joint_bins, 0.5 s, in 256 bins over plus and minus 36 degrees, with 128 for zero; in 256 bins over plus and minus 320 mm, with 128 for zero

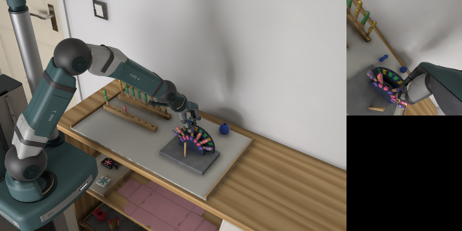R joints -68 27 106 9 -24, 279 544 138, 24 -4 -97, 6 100 -3, 1, tips 15 34 125, 16 57 125, 6 44 73. Torso joints 596. Base. Camera 873 -405 1075, -46 64 -62, 81 58 0

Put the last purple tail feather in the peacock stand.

128 129 129 126 128 13 128 126 128 128 130 128 128 128 128 128 128 128 128
